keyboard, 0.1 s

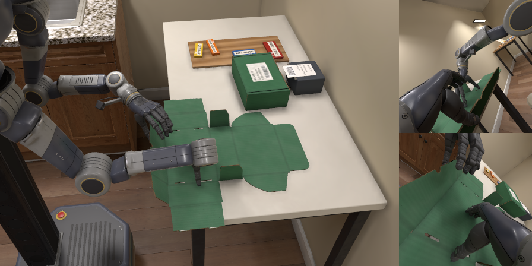R -6 959 803, 2 100 4, -8 -4 100, 96, tips 15 -13 123, 21 106 124, 5 106 125, -13 107 122, -28 104 102. L -136 891 878, 46 73 -50, -50 68 54, 86, tips 17 6 123, 21 -94 126, 4 -94 125, -13 -95 122, -27 -92 108. Base. Camera 973, 0 71 71, 100 0 0

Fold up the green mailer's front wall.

R> middle -1 1 1 L> d14 r3 w2 i1 q1 j1 x16 thumb 0 -1 1
